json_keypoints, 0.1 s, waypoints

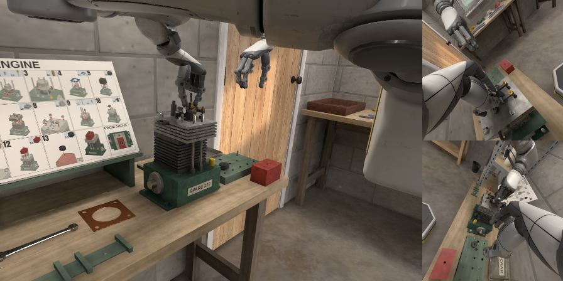R 572 -266 342, 0 1 -100, 27 96 1, 61, tips 12 12 134, 25 90 136, 7 90 136, -11 44 72. L 615 -25 294, 1 1 -100, 12 99 1, 8, tips 16 -34 134, 17 -68 135, 7 -48 71, -11 -45 67. Base. Camera 42 512 422, 64 -71 -29, -73 -68 6
{"right": {"points": [571.5, -266.9, 461.6, 561.0, -305.3, 341.3, 582.8, -227.1, 341.9], "thumb": [12.3, 12.4, 134.2], "index": [25.5, 89.7, 135.6], "middle": [7.2, 89.8, 135.5], "ring": [-10.8, 43.6, 71.7]}, "left": {"points": [613.9, -26.4, 414.1, 616.7, -11.3, 294.3, 613.3, -39.2, 294.0], "thumb": [15.8, -33.7, 133.8], "index": [16.8, -68.3, 135.3], "middle": [6.9, -47.8, 71.3], "ring": [-10.6, -44.8, 66.6]}, "base": [0.0, 0.0, 0.000]}

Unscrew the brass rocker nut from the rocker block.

{"right": {"points": [571.9, -266.6, 461.7, 560.2, -304.9, 341.6, 582.6, -227.0, 341.8], "thumb": [12.4, 12.1, 134.2], "index": [25.5, 89.8, 135.6], "ring": [-10.8, 43.6, 71.8]}, "left": {"points": [614.0, -26.6, 414.2, 618.6, -13.6, 294.3, 609.5, -38.7, 294.2], "thumb": [15.9, -35.1, 133.8], "index": [16.7, -68.0, 135.3], "middle": [6.9, -46.8, 80.2], "ring": [-10.5, -43.9, 71.8]}, "base": [-0.2, -0.5, 0.000]}
